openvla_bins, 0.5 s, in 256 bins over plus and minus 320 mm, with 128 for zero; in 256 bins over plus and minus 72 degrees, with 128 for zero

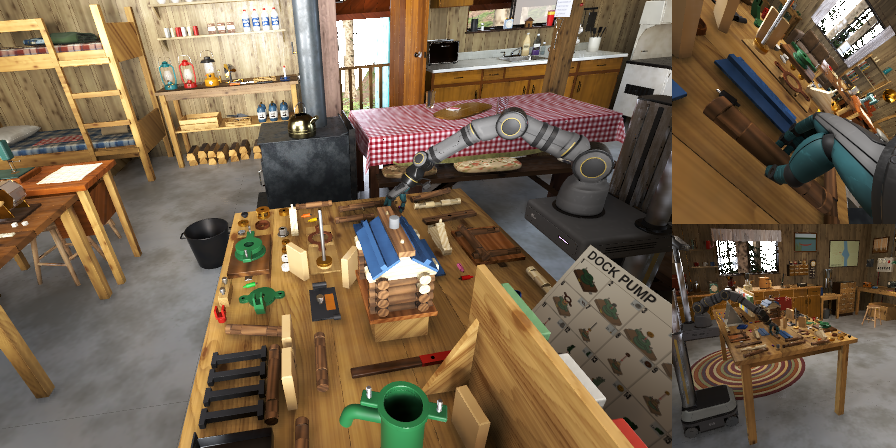R 231 -49 1440, 6 87 49, -99 11 -7, 22, tips 12 20 104, 19 54 106, 3 55 105. Base. Camera 1545, -6 -87 -49

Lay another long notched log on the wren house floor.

164 101 146 128 128 128 23 128 128 128 128 128 128 128 128 128 128 128 128
